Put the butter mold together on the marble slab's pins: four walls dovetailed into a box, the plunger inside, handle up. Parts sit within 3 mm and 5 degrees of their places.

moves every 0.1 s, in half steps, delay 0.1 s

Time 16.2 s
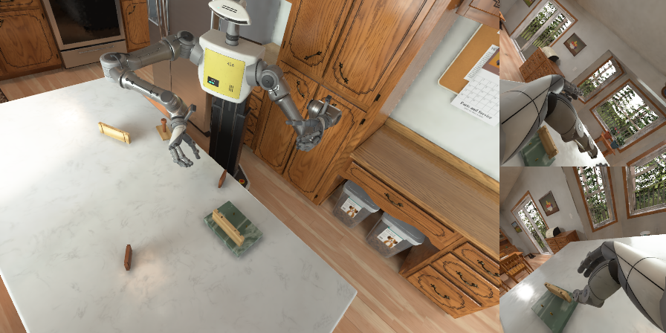C548 R479701437569556455450492414035t514525634i525577635m506577635r489577632e383666526 L571651438402504478479506598104t509510633i525388635m507387635r489387631e625727521

R418516576503492500500
R417516575501492498500e429484592
R415516574500492500500e437478595
R415516574502492501500e446474597
R415516574503494500500e453470600
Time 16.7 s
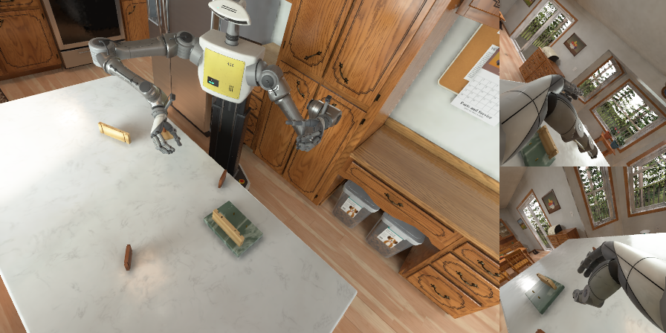C548 R458706456572557459455493411035t514525634i525577635m506577635r489577632e364664550 L571651438402504478479506598104t509510633i525388635m507387635r489387631e625727521

R413516570501494498500
R412516569501492498500
R412518569500492500500
R410518568500492500500
R411520566503492500500
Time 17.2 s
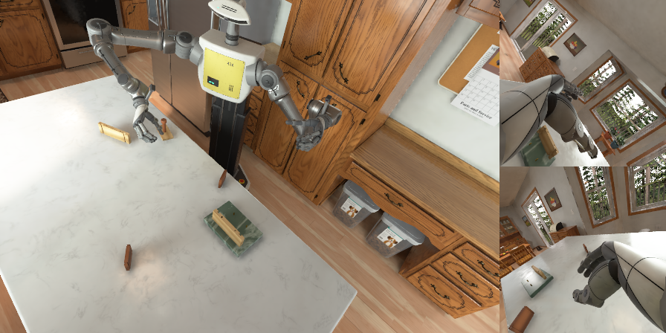C548 R435710475574557464460493408035t514525634i525577635m506577635r489577632e354656578 L571650438402504478479506598104t509510633i525388635m507387635r489387631e625727521

R410518565503492500500
R409518562500494500500
R409520559500494500500
R407524558503492500500
R406524557503492500500
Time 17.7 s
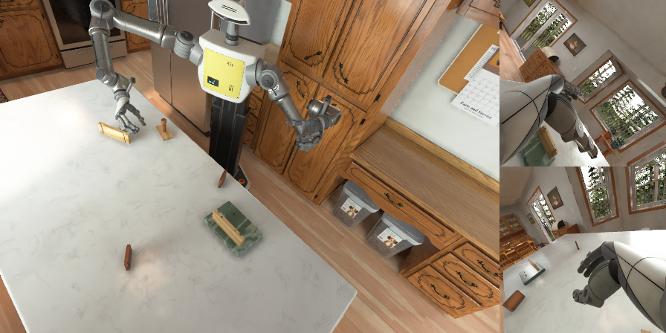C548 R411716491576557469466494406035t514525634i525577635m506577635r489577632e354641595 L571650439402504478479506598104t509510633i525388635m507387635r489387631e625727521

R406524557502494501500
R405526554502494501500
R405526551502492501500
R407530548502492501500
R412532542502494501500
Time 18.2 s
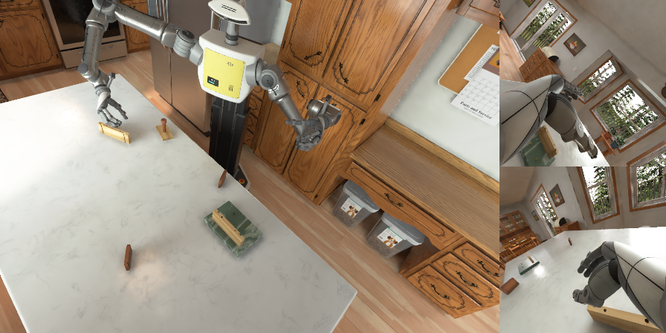C548 R386723505578557474472495404035t514525634i525577635m506577635r489577632e355637604 L571650439402504478479506598104t509510633i525388635m507387635r489387631e625727521

R422532534500494500500
R437532528
R456534519500498500500
R473536513502498501500
R488522506
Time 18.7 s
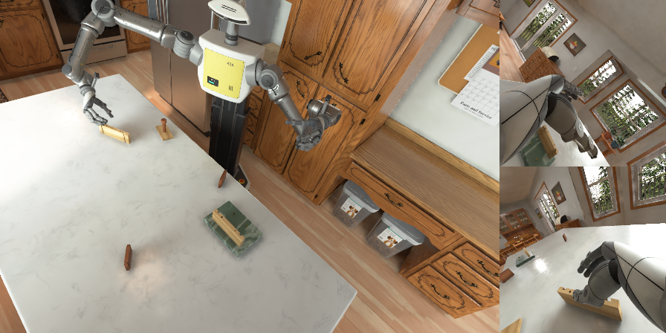C548 R367732514579557478476495403035t514525634i525577635m506577635r489577632e354643602 L571650439402504478479506598104t509510633i525388635m507387635r489387631e625727521

R499506502
R504498501500500500500
hold
R503500502i500499500m500498500r500498500
R507512500t500501500m500499500
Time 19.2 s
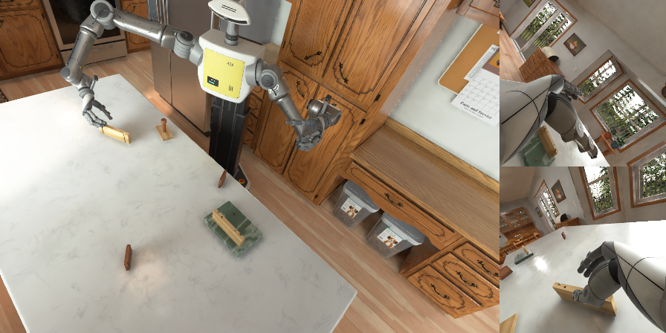C548 R365735514579557479477496403035t514525634i525577635m506577635r489577632e353645600 L571650439402504478479506598104t509510633i525388635m507387635r489387631e625727521

R513526500t500507499i499496499m500498499e497514478
R514538501t500501500i500499500m500499500
R512544501t500503500i500498500m500498500
R506544502t500498501i500501501m500500501
R504538501
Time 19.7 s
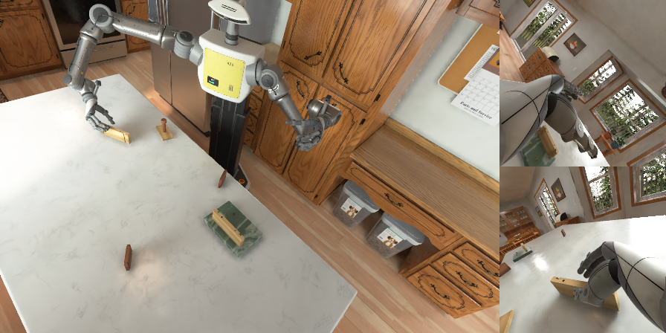C548 R368744514579557479477496403029t515529634i525574635m506574635r489575632e352651594 L571650438402504478479506598104t509510633i525388635m507387635r489387631e624727521

R502526501i500501500m500501500
R503516502t500499500
hold
R502500501
hold
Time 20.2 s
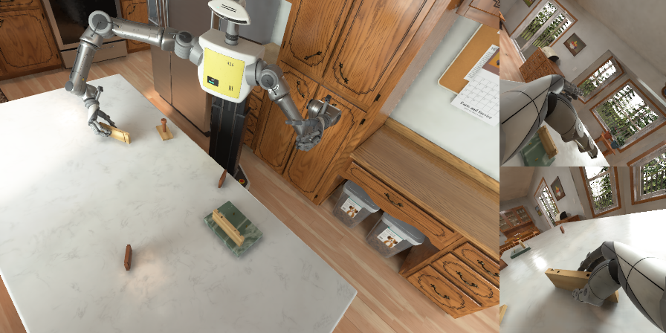C548 R368750514579557479477496403032t515527634i525575635m506575635r489575632e352654593 L571650439402504478479506598104t509510633i525388635m507387635r489387631e625727521

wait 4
R503498502
hold
R502498501
hold
Rt501508500i501496500m500496500r499495500
Rt501509500i502496500m501495499r499497501
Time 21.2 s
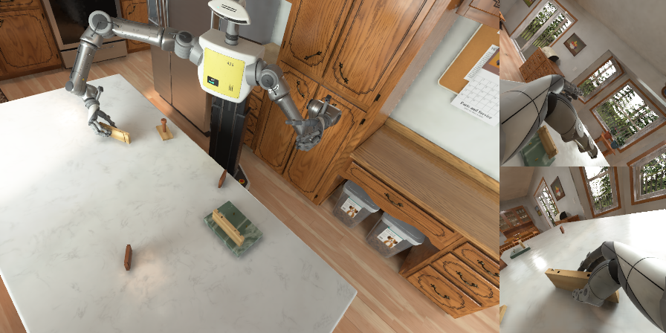C548 R368750514579557479477496403032t515527634i525575635m506575635r489575632e352654593 L571650439402504478479506598104t509510633i525388635m507387635r489387631e625727521

Rt501509500i501496500m501494499r500497501
Rt502510499i500496500m500494499r500496500
Rt502511499i500496500m500495499r500495499
Rt502511498i500495500m500494499r500494499
Rt503514496i500494499m500494498r500495499
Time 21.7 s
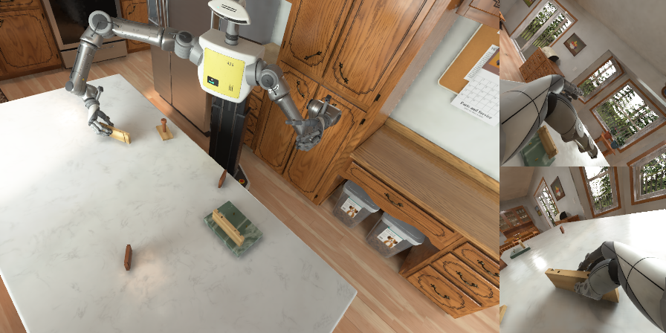C548 R368750514579557479477496403013t517539635i527569636m507568635r488567632e352654593 L571650439402504478479506598104t509510633i525388635m507387635r489387631e625727521

hold
Rt503514496i499494498r500495499
hold
Rr501495499
Rr501494498
hold
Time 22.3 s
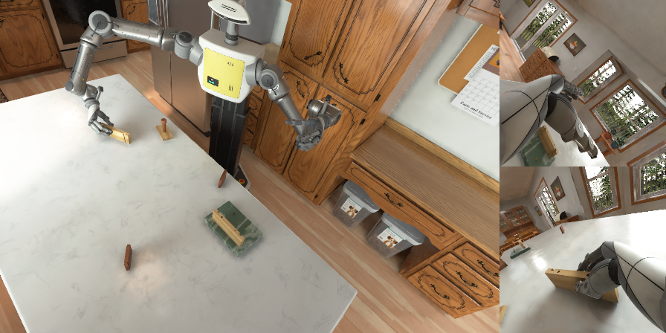C548 R368750514579557479477496403012t517540635i527569636m507567635r489564632e352654593 L571650439402504478479506598104t509510633i525388635m507387635r489387631e625727521

hold
R502490501
R502480501
R502468501
R502456504
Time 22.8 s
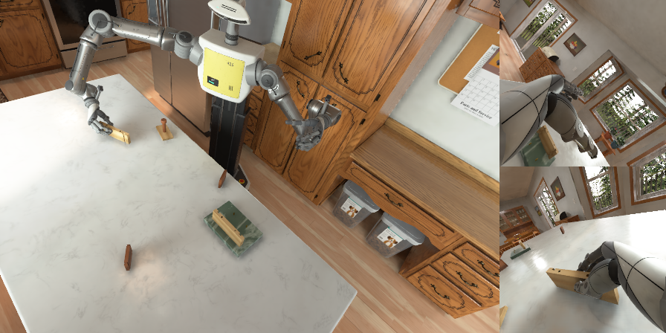C548 R368748514579557479477496403012t517539635i527569636m507566635r489563632e352652593 L571650438402504478479506598104t509510633i525388635m507387635r489387631e625727521

R500448503
R500450503
R502468501
hold
hold
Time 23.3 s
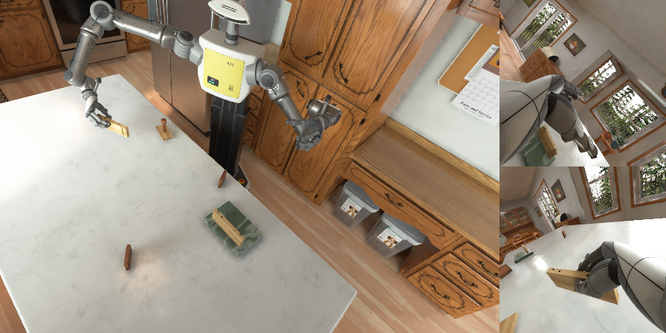C548 R368737514579558478477496403012t517539635i527569636m507566635r489563632e353645599 L571650439402504478479506598104t509510633i525388635m507387635r489387631e624727521

hold
R500464503
R500432503
R503418502
R503424502
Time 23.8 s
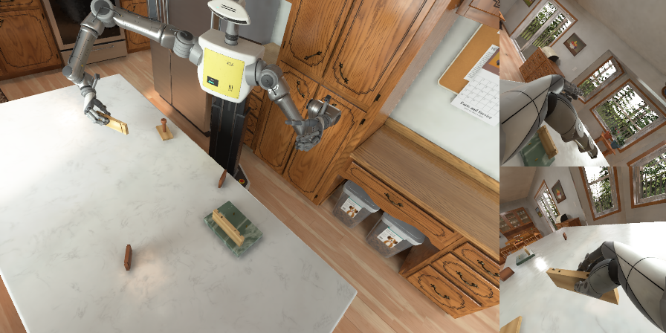C548 R368730514579557478477496403012t517539635i527569636m507566635r489563631e354641603 L571650438402504478479506598104t509510633i525388635m507387635r489387631e624727521

R502450501
hold
hold
hold
hold
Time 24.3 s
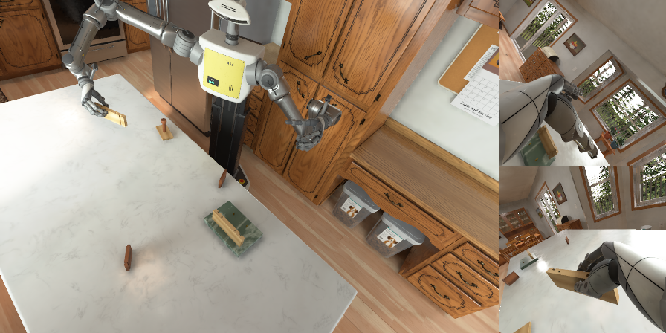C548 R368720514579558479477496403012t517539635i527569636m507566635r489563631e356637608 L571650438402504478479506598104t509510633i525388635m507387635r489387631e624727521

B501503499
B502509497
B503515495
B504521493
B506528491
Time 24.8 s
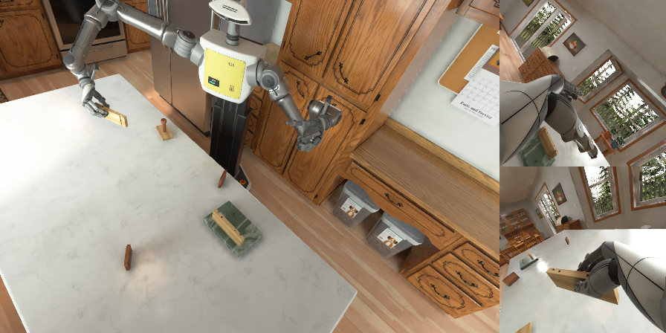C548 R371721513579557478476496403012t517539635i527569636m507566635r489563631e361637607 L572650436402505479480506598104t509510633i525388635m507387635r489387631e628727516

B508534489
B509539487
B510544485
B511549483
B512554482
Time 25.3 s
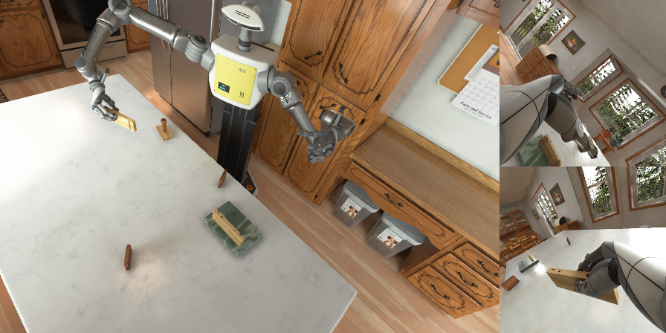C548 R384720508578557474471496404012t517539635i527569636m507566635r489563631e380637602 L582650421401505484484506599104t509510633i525388635m507387635r489387631e642727497

B513558480
B514561479
B515565478
B515568477
B516569477
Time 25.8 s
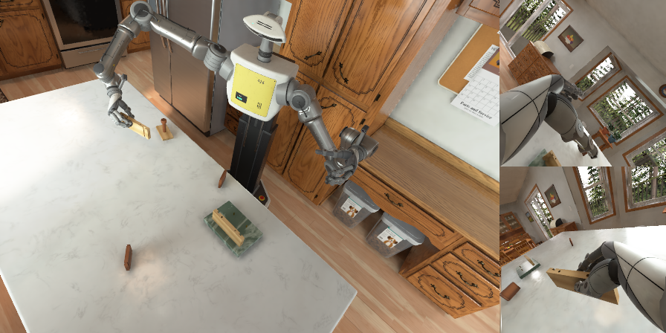C548 R403720500576557469465496407012t517539635i527569636m507566635r489563631e403637595 L594650399401504491491506599104t509510633i525388635m507387635r489387631e658727474

B517571476
B517572476
B516572476
B516572476
B517571475
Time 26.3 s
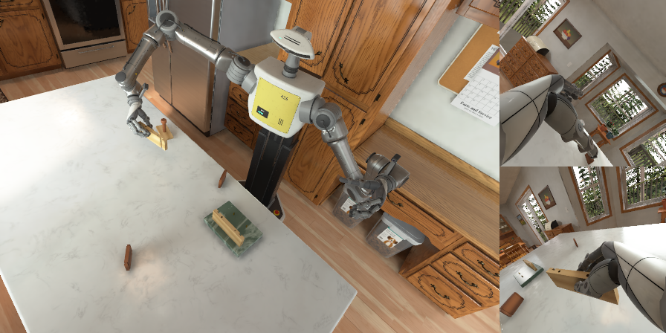C548 R427720487573557462456496410012t517539635i527569636m507566635r489563631e435637581 L608650369400504500500506600104t509510633i525388635m507387635r489387631e678727438

B517569476
B516568477
B515566478
B514563479
B513559480
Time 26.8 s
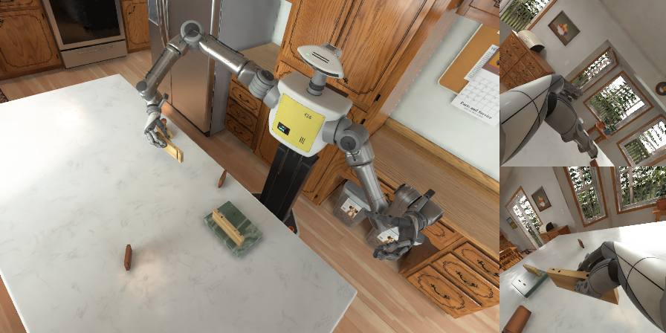C548 R448720472569558456449496414012t517539635i527569636m507566635r489563631e465637566 L619651339400504509509506599104t509510633i525388635m507387635r489387631e695727402

B512555481
B512551483
B511546485
B509541486
B507536488
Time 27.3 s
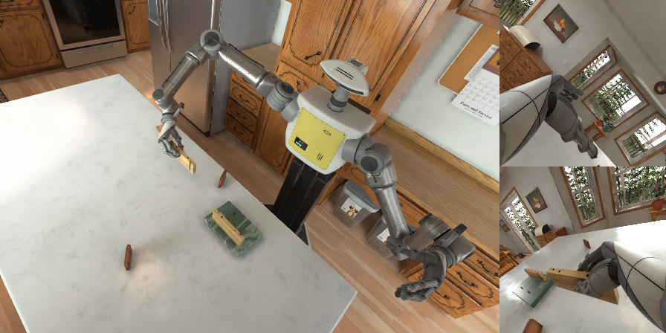C548 R465720459566558451443496418012t517539635i527569636m507566635r489563631e487637552 L626651315401504515516506599104t509510633i525388635m507387635r489387631e705727373

B506530490
B505523492
B504517494
B503511496
hold
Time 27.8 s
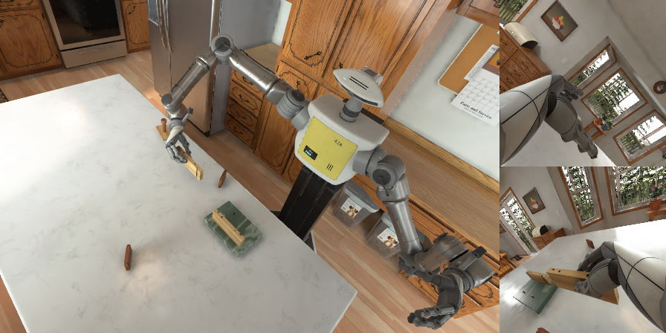C548 R473720453564558449440496420012t517539635i527569636m507566635r489563631e498637545 L629651303402504519519506598104t509510633i525388635m507387635r489387631e710727357

hold
hold
hold
hold
hold
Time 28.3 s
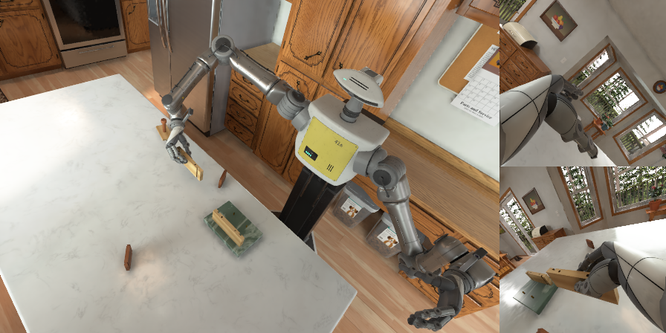C548 R473720453564557449440496420012t517539635i527569636m507566635r489563631e499637544 L628650303402504519519506598104t509510633i525388635m507387635r489387631e710727356

hold
hold
hold
R522498487
R547500467
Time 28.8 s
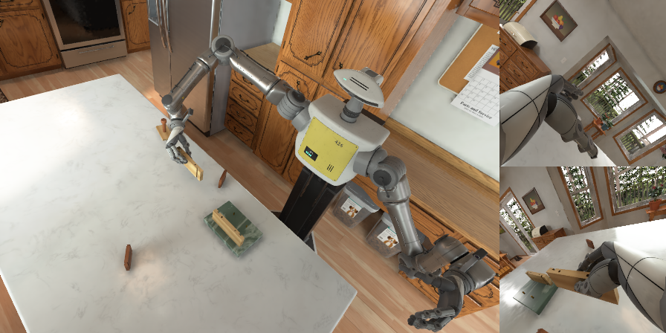C548 R473720452564557449440496420012t517539635i527569636m507566635r489563631e499637544 L628650302402504519519506598104t509510633i525388635m507387635r489387631e710727356

R566502452
R576504444
R585504439497498500500e486498475
R589504437e483502470
R589504434
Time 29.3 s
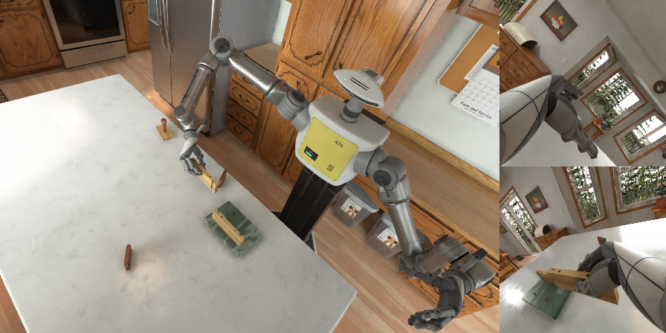C548 R494722436564557449441495420012t517539635i527569636m507566635r489563631e497637540 L628650302402504519519506598104t509510633i525388635m507387635r489387631e710727356

R590506435
R590508435
R589510437
R588512435498498499500
R586516437
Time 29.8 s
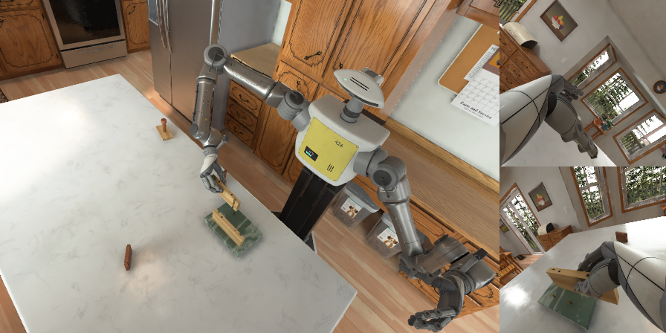C548 R516725420564557449441495419012t517539635i527569636m507566635r489563631e492643533 L628650302402504519519506598104t509510633i525388635m507387635r489387631e710727356

R579522444
R566526454
R547532467496502499500
R530538480
R514536491
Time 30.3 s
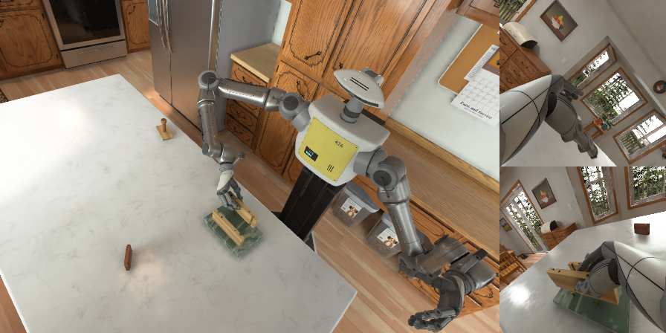C548 R533732407565557450442495419012t517539635i527569636m507566635r489563631e488672528 L628650302402504519520506598104t509510633i525388635m507387635r489387631e710727356

R505530496
R500518500
hold
hold
hold
R500498503499498502500
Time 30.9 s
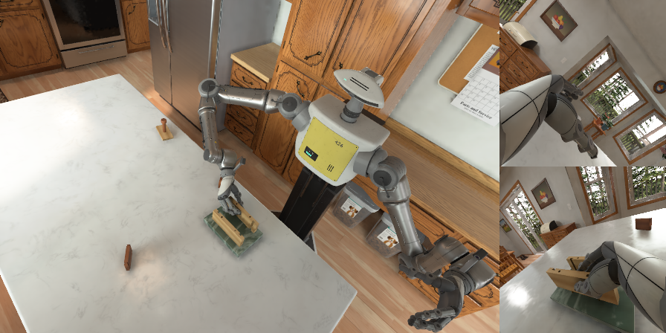C548 R534738406565556449441494419012t517539635i527569636m507566635r489563631e489682528 L628650302402504519519506598104t509510633i525388635m507387635r489387631e710727356

R499500502
R500504500
R502508501498500499500
R502510504
R502512504
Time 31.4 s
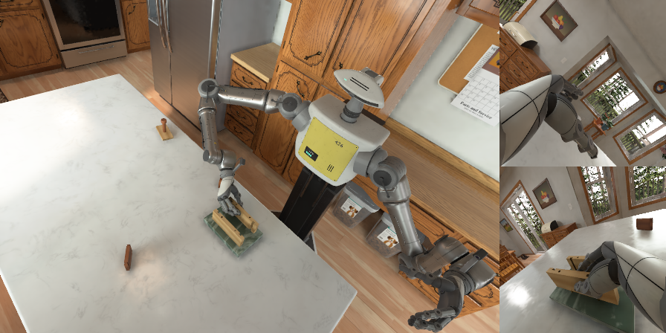C548 R534739405565556449442494419012t517539635i527569636m507566635r489563631e489682527 L628650302402504519519506598104t509510633i525388635m507387635r489387631e710727356

R500514503
R500514503
R502512501
R502508501
R500504503
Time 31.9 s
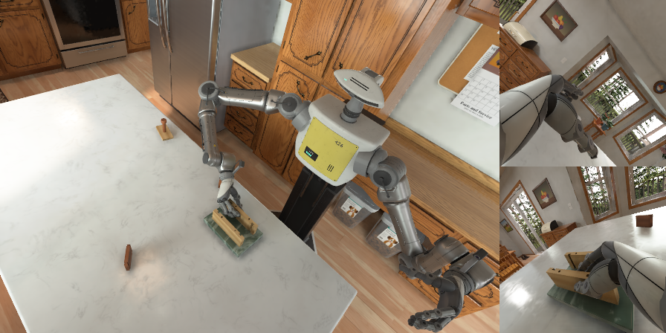C548 R534743406565556449442494419012t517539635i527569636m507566635r489563631e490685527 L628650302402504519519506598104t509510633i525388635m507387635r489387631e710727356

hold
hold
Rt501507498i500497499m500498499r499500500
R502498501t500499500i500499500m500499500r500499500
R502496501i500501500m500501500r500501500
hold
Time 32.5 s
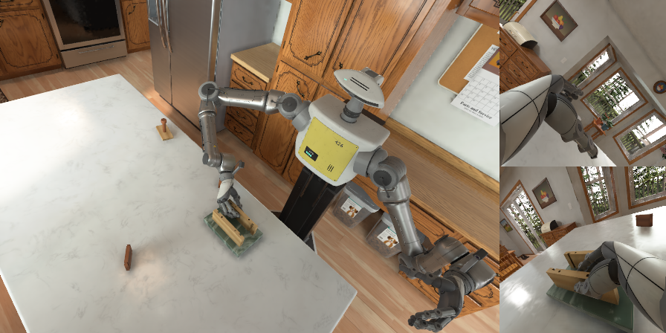C548 R534743405565556449442494419014t516538635i527569636m507567635r489564632e490685527 L628650302402504519519506598104t509510633i525388635m507387635r489387631e710727356

R500496503t500500499i500502500m500502500r500501500
R500492503t500499500r500502500
R500484503t499495500i500504500m500505500r500505500
R502474501t498490499i499507499m500508500r500509500
R502460501t499490499m500508500r500509500
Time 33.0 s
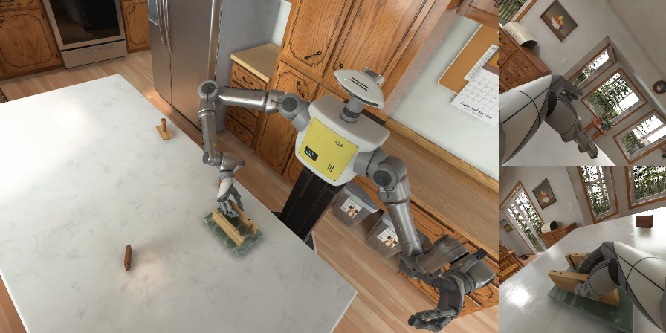C548 R534740405565556449442494419025t515532635i527575636m507573635r489570632e489683527 L628650302402504519519506598104t509510633i525388635m507387635r489387631e710727356

R500448500i498503500
R492442497502502501500t500498500i499499500m499501500
R480442487502506501500i499497500m499499500
R455454469503512502500m500498500
R433468453506516502500
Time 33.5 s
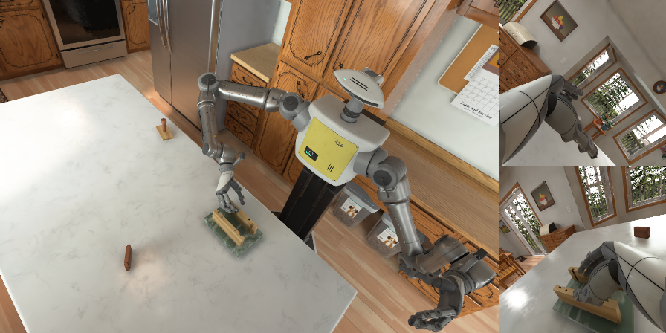C548 R531727403563557447439494421033t515526634i525575635m506576635r489576632e488674527 L628650302402504519519506598104t509510633i525388635m507387635r489387631e710727356

R420478446506518502500
R416484445505520504500
R416488445505520504500e488486456
R413490446506520502500e488482449
R412494447508520503500
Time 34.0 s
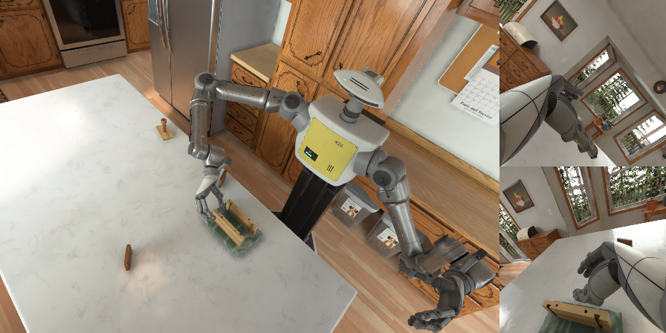C548 R508723388553561441427497432032t515526634i525575635m507575635r489576632e485668517 L628650302402504519519506598104t509510633i525388635m507387635r489387631e710727356

R411496449508520503500
R411498449506520502500
R411498449506520502500
R409500452508522503500
R409500452506522502500
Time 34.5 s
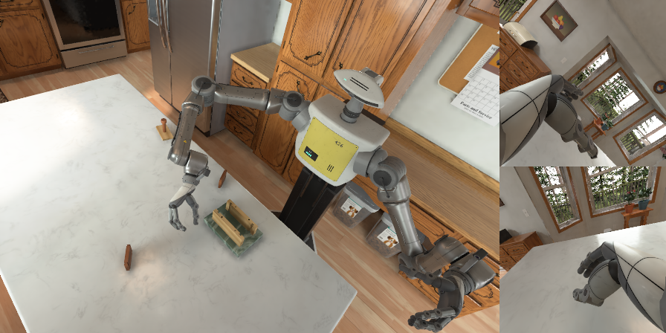C548 R481723372540566437415501447032t515526634i525575635m507575635r489576632e483665500 L628650302402504519519506598104t509510633i525388635m507387635r489387631e710727356

R409504455506520502500
R406506455506520502500
R404508459506520502500
R404508461506522502500
R408512467506522502500
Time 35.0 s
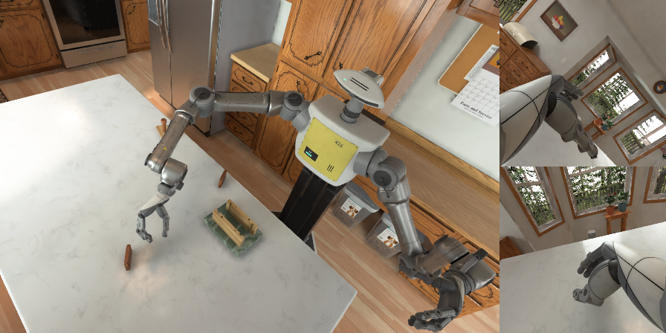C548 R458724360530570435408503461032t515526634i525575635m507575635r489576632e483667487 L628650302402504519519506598104t509510633i525388635m507387635r489387631e710727356

R413518470506520502500
R424526478504518501500
R438534486504516501500
R459540495504512501500
R478540499502510501500
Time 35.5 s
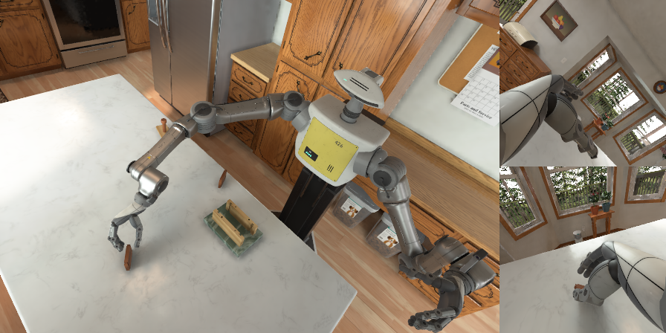C548 R437730353521574435403506476032t515527634i525575635m507575635r489576632e487675471 L628651302402504519519506598104t509510633i525388635m507387635r489387631e710727356

R490528503
hold
hold
hold
hold
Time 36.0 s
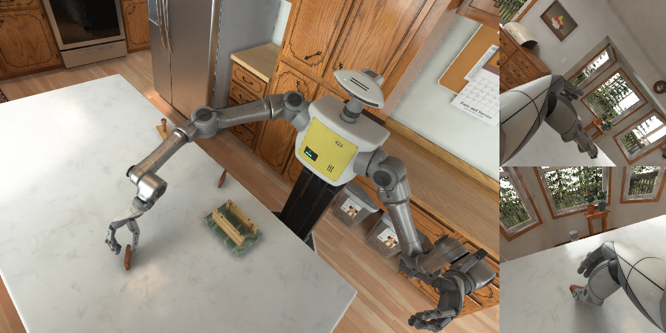C548 R435735353518574435402505479032t515527634i525575635m507575635r489576632e488678468 L628650302402504519519506598104t509510633i525388635m507387635r489387631e710727356

hold
hold
R504498505
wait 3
R502514497t501503500i500497500m500498500r500497500
R503532492t500502499i500499500m500501500
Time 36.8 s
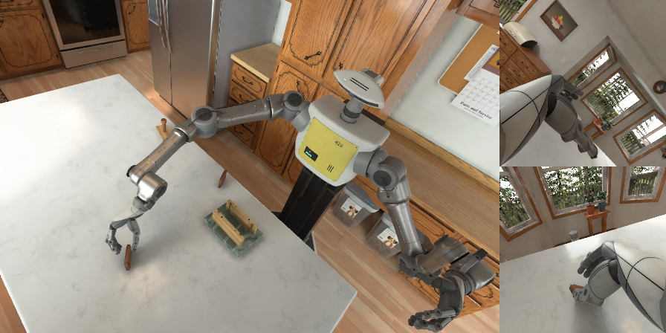C548 R435735353518574435402505479032t515527634i525575635m507575635r489576632e488678468 L628650302402504519519506598104t509510633i525388635m507387635r489387631e710727356

R505544494t501508498i500497499m500499500
R505544496t500501500i500499500m500498500
R503536500t499500500m499500500
R502524504t500505499i500496500m500499500
R502510504t500499501i500499501m500498501
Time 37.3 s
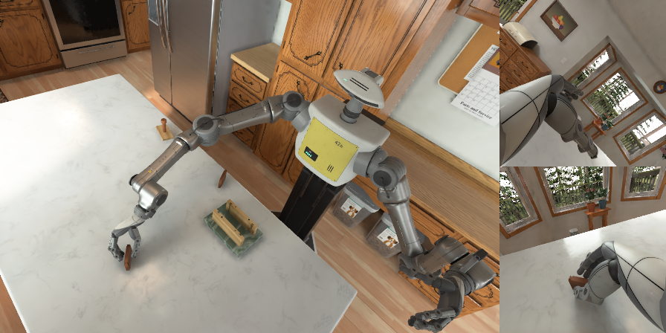C548 R436746351518574435402505479026t515531634i525572635m507574635r489573632e491686464 L628651302402504519519506598104t509510633i525388635m507387635r489387631e710727356

Rt500502500i500499500m500499500
Rt499496501i500502500
Rm500499500
Rt501506501i501496500m500496501r500504500
Rt501509500i501493499m500493498
Rt502510499i500493498m500493497r500504500
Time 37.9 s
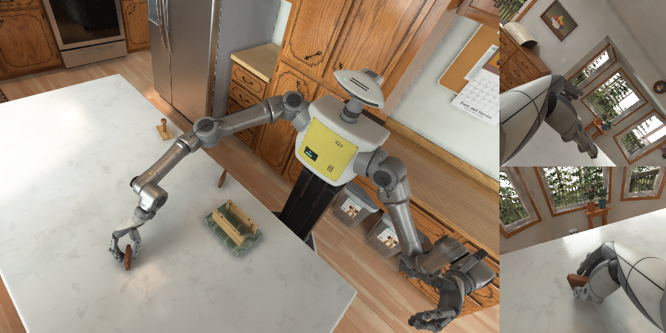C548 R436748351518574435402505479023t515532634i525570635m506571635r489574632e492687463 L628650302402504519519506598104t509510633i525388635m507387635r489387631e710727356

Rt502513497i499493498m500493497r500504500
Rt502513497i499493498m500494498
Rt503514496m500494498
Rt503514496m500493497
Rt503515495
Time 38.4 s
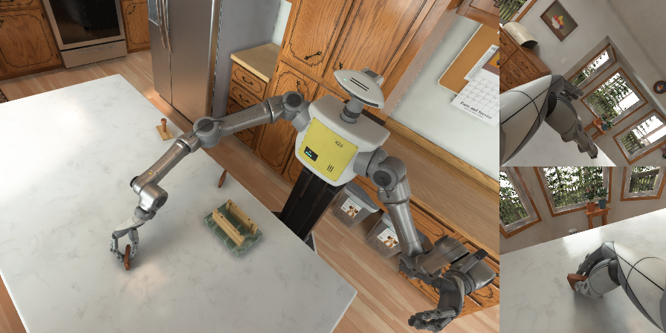C548 R436748351518574435402505479007t517541634i526564634m507565633r489580632e492687463 L628650302402504519519506598104t509510633i525388635m507387635r489387631e710727356

Ri499493497
hold
hold
hold
R502488504
R502480504
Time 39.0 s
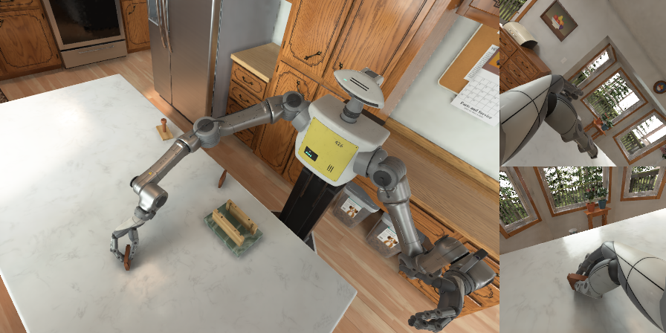C548 R436748351518574435402505479007t517541634i526564634m507565633r489580632e492687463 L628650302402504519519506598104t509510633i525388635m507387635r489387631e710727356

R502466504
R503454502
R503446502
R504452505
R502468504
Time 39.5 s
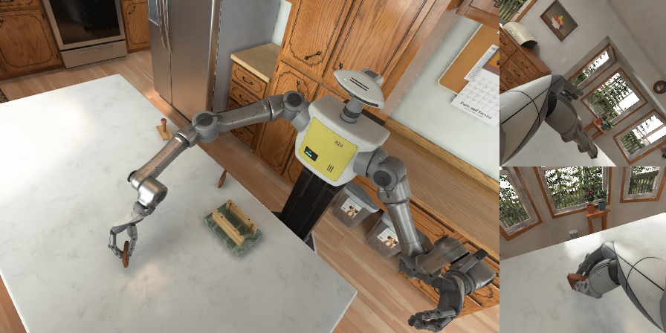C548 R436739351518574435402505479007t517541634i526564634m507565633r489580632e490681465 L628650302402504519519506598104t509510633i525388635m507387635r489387631e710727356

R502486504
hold
hold
R503470502
R503440502
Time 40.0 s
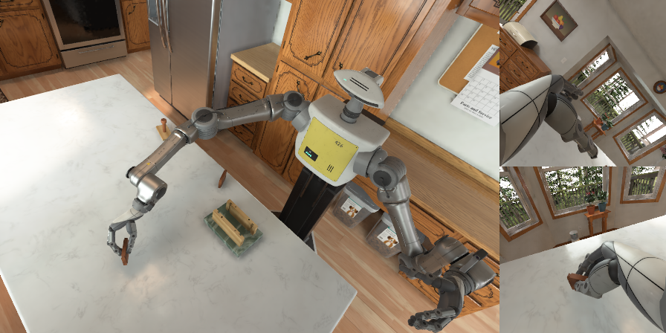C548 R436735351518574435402505479007t517541634i526564634m507565633r489580632e489678466 L628651302402504519519506598104t509510633i525388635m507387635r489387631e710727356

R502424504
R504432505
R502456504
hold
hold
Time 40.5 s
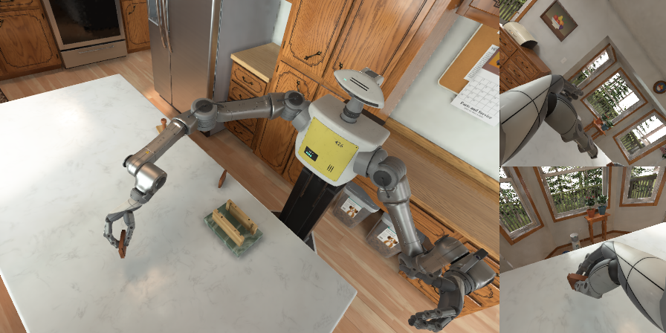C548 R436720351518574435402505479007t517541634i526564634m507565633r489580632e487669468 L628650302402504519519506598104t509510633i525388635m507387635r489387631e710727356

hold
B499500499
B495504490
B487511475
B478519458
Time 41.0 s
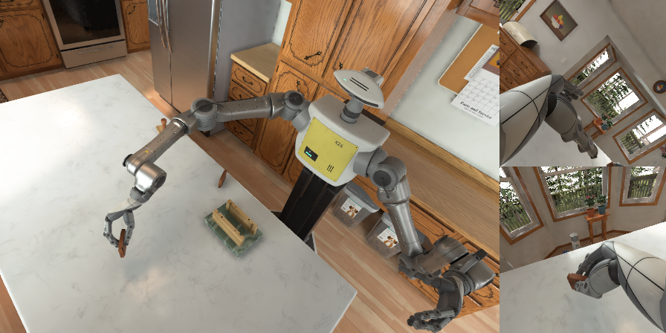C548 R435720353517574435402505480007t517541634i526564634m507565633r489580632e488669470 L627651302402504520521506598104t509510633i525388635m507387635r489387631e710727356

B472524445
B468527438
B468528437
B471526442
B476521452
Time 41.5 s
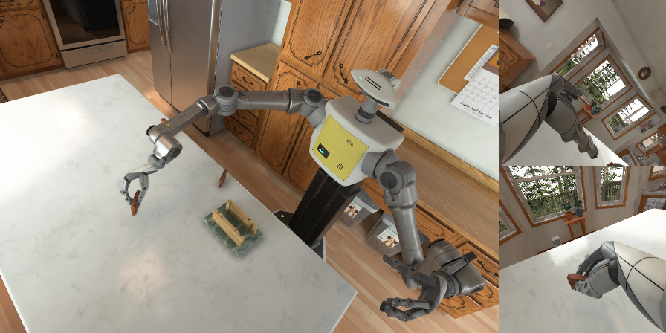C548 R436719397504574433400505500007t517541634i526564634m507565633r489580632e510669500 L614650308408504539539506592104t509510633i525388635m507387635r489387631e705727344

B484513468
B493506485
hold
hold
hold
